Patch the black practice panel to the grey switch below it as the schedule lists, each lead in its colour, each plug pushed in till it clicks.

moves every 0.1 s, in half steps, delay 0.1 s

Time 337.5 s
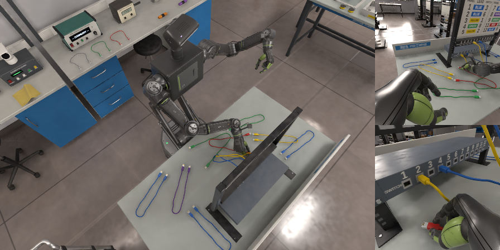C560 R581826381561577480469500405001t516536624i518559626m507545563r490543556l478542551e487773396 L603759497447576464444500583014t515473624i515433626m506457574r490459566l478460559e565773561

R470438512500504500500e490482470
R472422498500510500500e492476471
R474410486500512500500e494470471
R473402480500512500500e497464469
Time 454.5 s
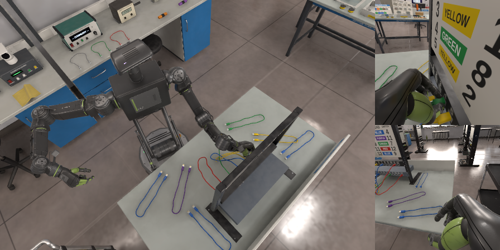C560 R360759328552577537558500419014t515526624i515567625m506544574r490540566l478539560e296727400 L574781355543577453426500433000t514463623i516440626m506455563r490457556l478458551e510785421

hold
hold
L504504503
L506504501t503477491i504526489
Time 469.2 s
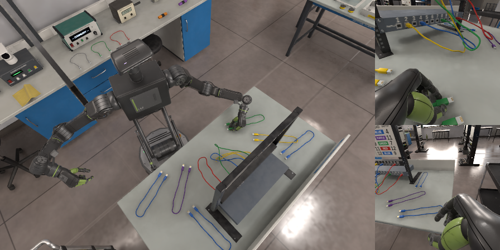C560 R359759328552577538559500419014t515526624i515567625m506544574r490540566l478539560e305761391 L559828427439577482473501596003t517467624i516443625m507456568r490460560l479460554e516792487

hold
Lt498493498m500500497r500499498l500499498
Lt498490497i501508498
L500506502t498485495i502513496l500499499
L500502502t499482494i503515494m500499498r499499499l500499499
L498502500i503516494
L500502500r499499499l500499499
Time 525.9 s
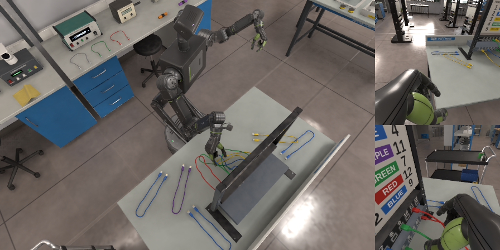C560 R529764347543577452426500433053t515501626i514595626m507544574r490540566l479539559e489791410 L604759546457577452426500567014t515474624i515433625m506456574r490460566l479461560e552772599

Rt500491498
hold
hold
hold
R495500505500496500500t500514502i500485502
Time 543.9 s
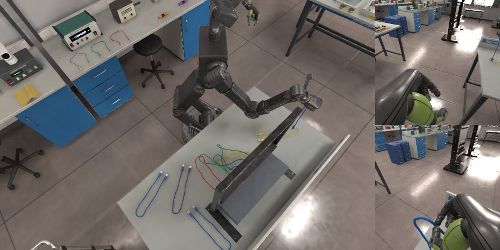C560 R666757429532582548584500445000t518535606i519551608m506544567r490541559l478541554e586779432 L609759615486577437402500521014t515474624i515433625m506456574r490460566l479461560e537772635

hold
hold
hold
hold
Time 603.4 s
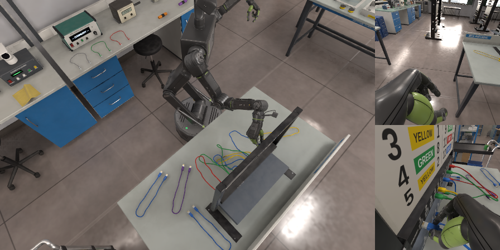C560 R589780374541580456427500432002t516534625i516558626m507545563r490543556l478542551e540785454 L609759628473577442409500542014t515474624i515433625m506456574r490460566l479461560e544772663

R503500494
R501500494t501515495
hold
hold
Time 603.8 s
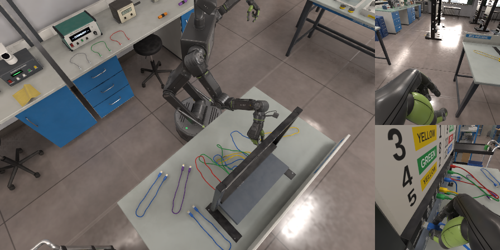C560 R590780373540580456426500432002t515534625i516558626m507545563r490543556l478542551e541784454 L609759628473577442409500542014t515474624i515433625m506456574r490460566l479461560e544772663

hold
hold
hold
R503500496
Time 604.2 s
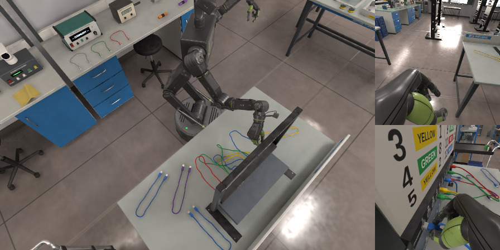C560 R590780373540580456426500432002t515534625i516558626m507545563r490543556l478542551e541784454 L609759628473577442409500542014t515474624i515433625m506456574r490460566l479461560e544772663

R505500495
R505498495
R505500495
R505500495
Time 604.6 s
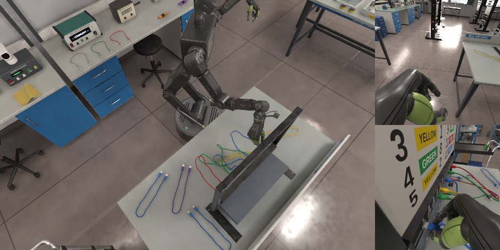C560 R590780373540580456426500432002t514535624i516558626m507545563r490543556l478542551e541783454 L609759628473577442409500542014t515474624i515433625m506456574r490460566l479461560e544772663

hold
Rt504515495
hold
Rt505519493i504480492
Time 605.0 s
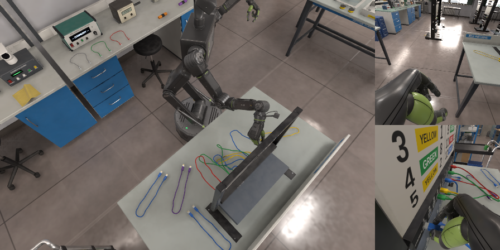C560 R590780372540580456426500432002t514535624i516558626m507545563r490543556l478542551e541783454 L609759628473577442409500542014t515474624i515433625m506456574r490460566l479461560e544772663

R509502495t506529488i506471486m500500501l500500501
R513500496t505533484i506466482
R517500496i505465481
R517502494
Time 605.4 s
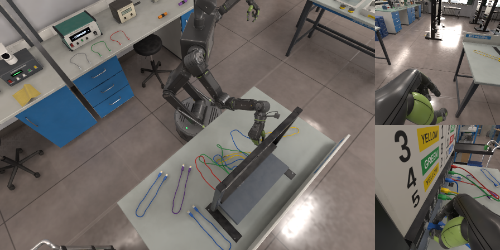C560 R591779372540580456426500433001t515536624i516558626m507545563r490543556l478542551e542782454 L609759628473577442409500542014t515474624i515433625m506456574r490460566l479461560e544772663

R519502493i507466482m500500499l500500499
R524504491
R526506490
R526506488
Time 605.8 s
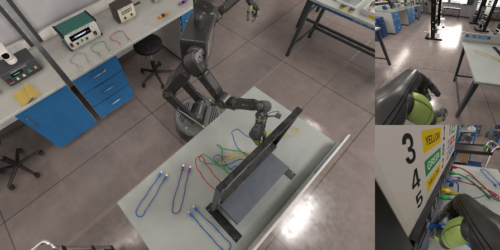C560 R593779372540580455426500433000t514538623i515560626m507545563r490543556l478542551e544781453 L608759628473577442410500543014t515474624i515433625m506456574r490460566l479461560e544772663

R522506491
R521506493t506530486i507463481
hold
hold
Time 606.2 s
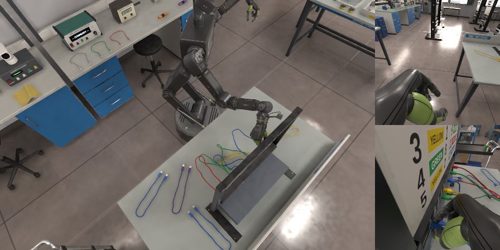C560 R594779371539580455425500434000t512539623i515561627m507545563r490543556l478542551e544780453 L608759628473577442410501543014t515474624i515433625m506456574r490460566l479461560e544772663

hold
hold
hold
hold
R511506496
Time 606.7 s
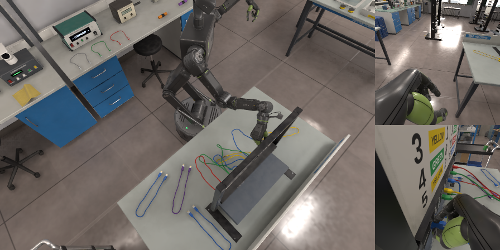C560 R594779371539580455425500434000t511539623i515561627m507545563r490543556l478542551e544780453 L608759628473577442409500542014t515474624i515433625m506456574r490460566l479461560e544772663

R503506496
R496504497
R492504499
R494504499
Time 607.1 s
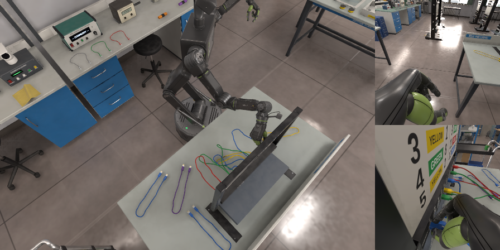C560 R593779371540580456426500433000t513538623i516560627m507545563r490543556l478542551e543782453 L609759628473577442409500542014t515474624i515433625m506456574r490460566l479461560e544772663

hold
hold
hold
R498502498t505531485i506465482
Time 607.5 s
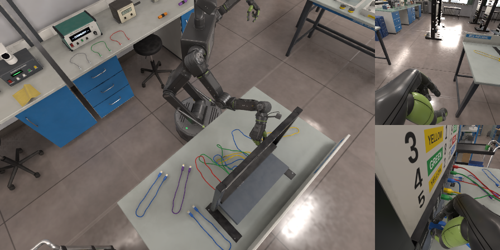C560 R593779371541580456426500432000t513537624i516559627m507545563r490543556l478542551e543782453 L609759628473577442409500542014t515474624i515433625m506456574r490460566l479461560e544772663

R499502496t503524490i504473488
Rt501509497i501490497
R499502496t500499500i500501500
Rt501497500i500503500
Rt501496500i500505500
Rt501494500i499505499m500499505r500498503l501499504
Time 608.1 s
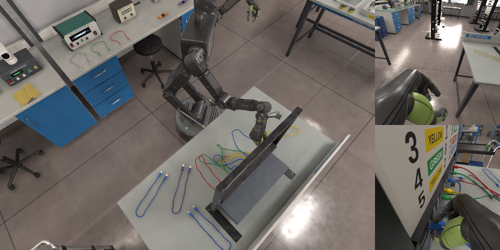C560 R593780371541580456426500432004t513534624i516562627m507545563r490543556l478542551e543782453 L609759628473577442409500542014t515474624i515433625m506456574r490460566l479461560e544772663

Rt502494500i499502499m500499504r500499503l500499503
Rt501498500i499500499m499499509r500498506l501498506
Ri500498499r500499503l500499503
hold
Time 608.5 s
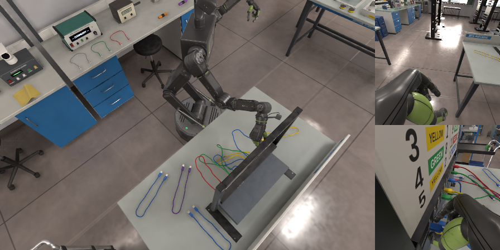C560 R593780370541580456426500432010t515529624i515565626m507543569r490541561l478540555e543782453 L609759627473577442409500542014t515474624i515433625m506456574r490460566l479461560e544772663

Ri500499500m500500502r500500502l500500502
Rm500500502
Rr500500502
Rr500500502l501500502
R496492501r500500502
R491484505t500496501i499504500
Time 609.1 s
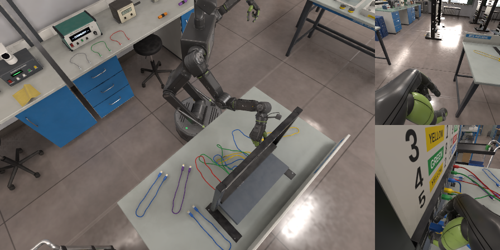C560 R593780371541580456426500432008t515530624i515564626m506543574r490541564l478539559e543782453 L609759627473577442409500542014t515474624i515433625m506456574r490460566l479461560e544772663

R484474514r500499501
R476466525r500499501
R461460541498500498500i500501500e485516506
R449458553497500495500e481526515
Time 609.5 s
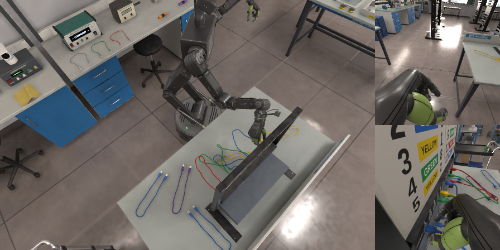C560 R589774375541580456427500432014t514526625i515567626m506543574r490540566l479539559e541784454 L609759627473577442409500542014t515474624i515433625m506456574r490460566l479461560e544772663

R445460558497500495500e495526536
R445464556496500497500e501522536
R457474542
R472486526498502498500
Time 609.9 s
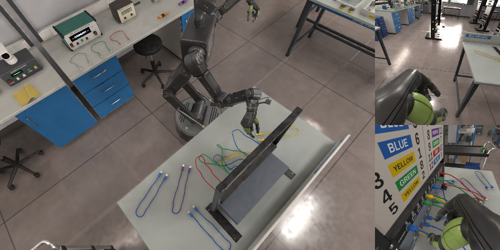C560 R578766387543577453427500432014t514526625i515567626m506543574r490540566l479539559e540789460 L609759628473577442409500543014t515474624i515433625m506456574r490460566l479461560e544772663

R486492510
hold
hold
hold
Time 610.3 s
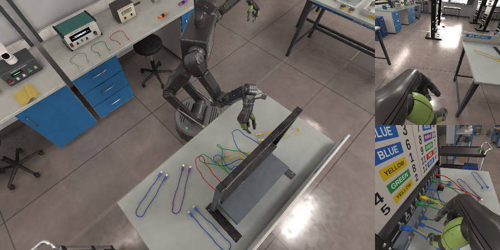C560 R576764389544576453426500432014t514526625i515567626m506543574r490540566l479539559e540789461 L609759628473577442409500542014t515474624i515433625m506456574r490460566l479461560e544772663

hold
B501495495
B502487485
B504478474
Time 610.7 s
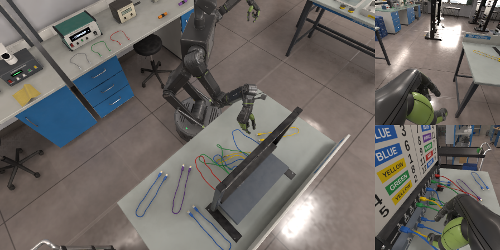C560 R573763387543576451425500434014t514526625i515567626m506543574r490540566l479539559e538789458 L610760624472576442410500544014t515474624i515433625m506456574r490460566l479461560e546772659

R496506489502500500500 B506469465
R497504491 B507461456
B507453447
B507447439
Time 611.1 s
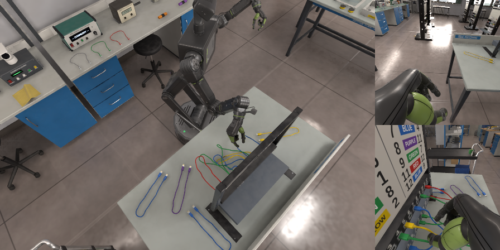C560 R550764362536577447417500444014t514526625i515567626m506543574r490540566l479539559e524789437 L617759592464577446417500555014t515474624i515433625m506456574r490460566l479461560e558772637

B508442433
B509438428
B509434424
B509432423
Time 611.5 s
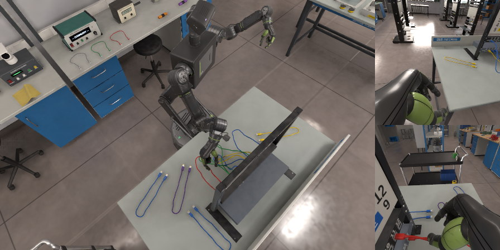C560 R505764329524577440407500463014t514526625i515567626m506543574r490540566l479539559e496789409 L620759540454577455430500572014t515474624i515433625m506456574r490460566l479461560e571772596

B509432422
B509433423
B508435425
B508438430
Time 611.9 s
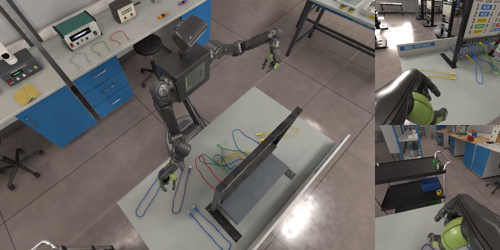C560 R449764305509577437401500485014t514526625i515567626m506543574r490540566l479539559e459789385 L610759484445577467449500586014t515474624i515433625m506456574r490460566l479461560e575772550

L497498504 B508443435
B507449441
B507456449
B506464458
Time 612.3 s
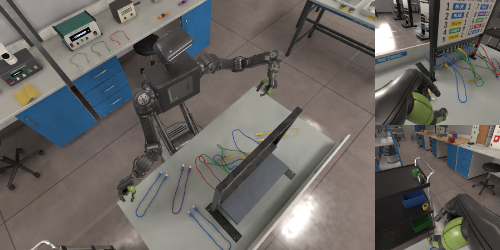C560 R402765296498577436400500503014t514526625i515567626m506543574r490540566l479539559e427789373 L592759443440577478465500594014t515474624i515433625m506456574r490460566l479461560e571772515

B505472468
B503480477
B502490488
hold
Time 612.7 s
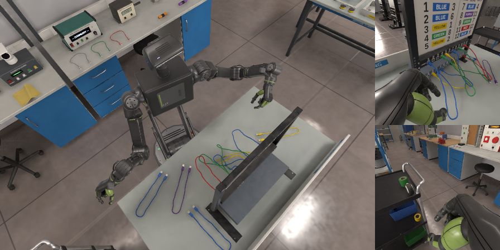C560 R383765295494577436401501511014t514526625i515567626m506543574r490540566l479539559e413789370 L583759428439577482472500596014t515474624i515433625m506456574r490460566l479461560e567772500

hold
hold
hold
hold
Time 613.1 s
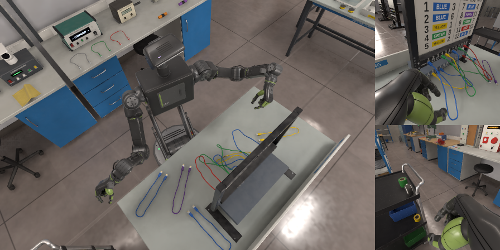C560 R385764296493577436401500511014t514526625i515567626m506543574r490540566l479539559e414789370 L585760429438577482472500596014t515474624i515433625m506456574r490460566l479461560e568772500

hold
hold
hold
hold
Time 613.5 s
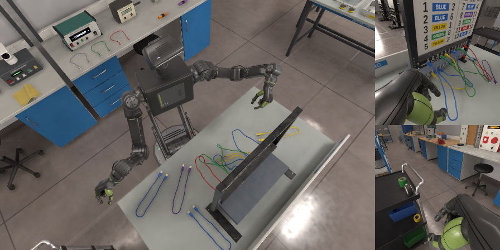C560 R384764295493577436401500511014t514526625i515567626m506543574r490540566l479539559e414789369 L584759428438577482472500596014t515474624i515433625m506456574r490460566l479461560e568772500

hold
R497498504500494500500 L503508496e500492510
R497498508500488500500 L509522493e499486518
R498498514500480500500 L518542487500502500500e499494510
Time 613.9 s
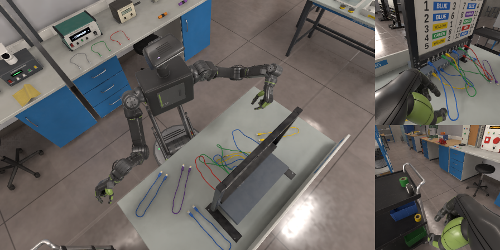C560 R384764296496577436400500506014t514526625i515567626m506543574r490540566l479539559e413790370 L586762427438577482472500596014t515474624i515433625m506456574r490460566l479461560e567770502

R499498518500470498500 L529560480500504500500
R501496522500464500500 L536574475
R501494522500464500500 L539578471500502498500
R501496522500464500500 L539580471500502498500
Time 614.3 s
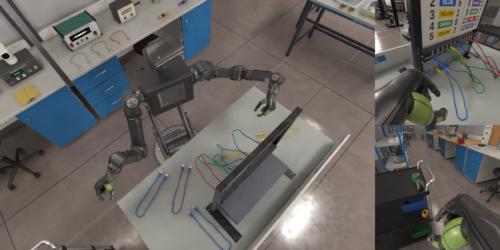C560 R386763300511577437402500482014t514526625i515567626m506543574r490540566l479539559e410793374 L594777422438576484474500597014t515474624i515433625m506456574r490460566l479461560e568771500

R499498522500462498500 L541578472498504498500
R499498522500462498500 L541580472
R499496522498462500500e474506510 L538578473500502500500
R501496522498462500500 L536576473500502500500
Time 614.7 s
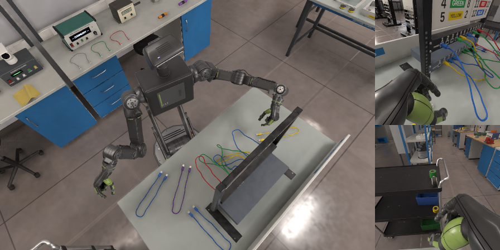C560 R387763305528577442411500455014t514526625i515567626m506543574r490540566l479539559e406795377 L603795416437576485477500597014t515474624i515433625m506456574r490460566l479461560e570773491

R501496522500462498500 L536570475500502498500
R501496522500464498500 L534566479
R501496520500464500500 L531562480500502498500
R501496520500462500500 L529558482
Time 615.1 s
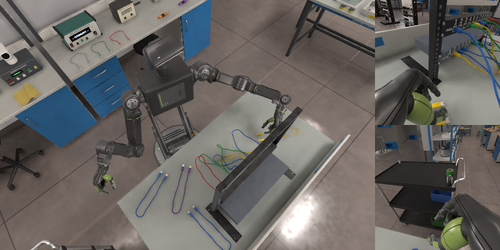C560 R389762310543577452426499433014t514526625i515567626m506543574r490540566l479539559e402795377 L611810411436576486478500598014t515474624i515433625m506456574r490460566l479461560e573773477

R501496520500462498500 L527550484
R501496520500462498500e472494496 L518536489500500498500
R501496520500462500500e450496507 L511522494
R499496520500464500500e437496515
